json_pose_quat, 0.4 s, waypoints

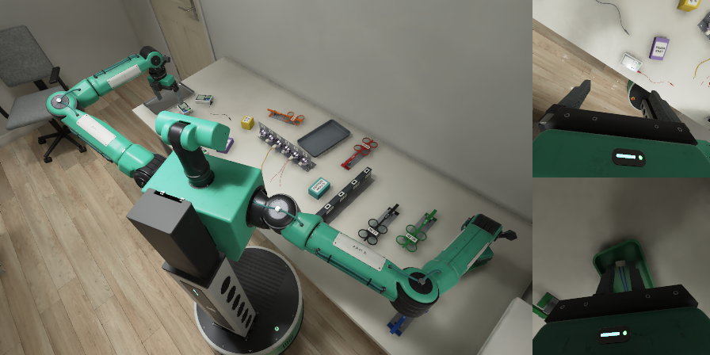R 322 -846 19, 7 -13 -99, -84 -54 1, 27. L 462 464 332, 0 0 -100, 0 -100 0, 110. Camera -369 -512 1170, 52 35 -78, 41 -90 -13
{"right": {"position": [0.322, -0.846, 0.019], "rotation": [0.041, 0.875, -0.479, 0.061], "gripper": 0.027}, "left": {"position": [0.462, 0.464, 0.332], "rotation": [0.000, 1.000, 0.001, 0.000], "gripper": 0.110}}

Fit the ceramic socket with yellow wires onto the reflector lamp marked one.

{"right": {"position": [0.327, -0.830, 0.111], "rotation": [0.037, 0.885, -0.459, 0.067]}, "left": {"rotation": [0.001, 1.000, 0.001, 0.000]}}
